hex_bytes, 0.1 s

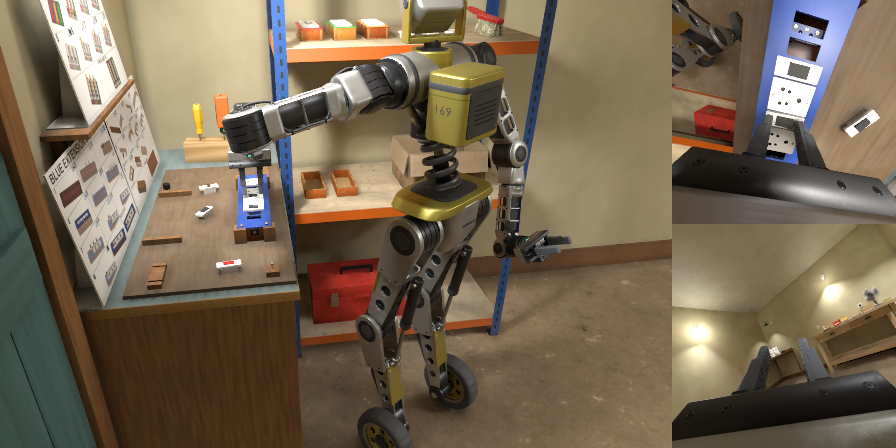R 610 723 1231, 43 -49 -76, -78 22 -59, 40. L -232 585 1305, 0 100 1, -99 0 -17, 32. Base. Camera 1504, 0 47 88, 100 1 0

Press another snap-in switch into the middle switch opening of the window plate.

800800800800800800A28801800812800800800B63800800800
